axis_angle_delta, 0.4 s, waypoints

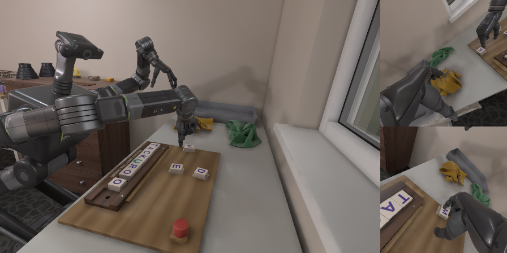R 603 41 76, -1 0 -100, -6 100 0, 36, tips 15 11 124, 15 81 125, 6 44 74, -10 40 66, -22 39 59. L 426 318 242, 0 0 -100, -100 0 0, 96, tips 15 12 123, 21 -106 124, 4 -106 125, -13 -107 122, -28 -104 102. Base. Camera 757 -692 412, -16 93 -34, 98 19 6

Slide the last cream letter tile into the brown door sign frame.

right position: 2.3 4.7 -2.6; rotation: 0.29 -0.90 0.33 0.5; gripper: 3.6; thumb: 0.0 0.0 0.0; middle: 0.0 0.0 0.0; ring: 0.0 0.0 -0.1; little: 0.0 0.0 0.0
left position: 0.0 0.0 0.0; rotation: 0.40 -0.91 -0.06 0.1
base: 0.1 0.0 0.0
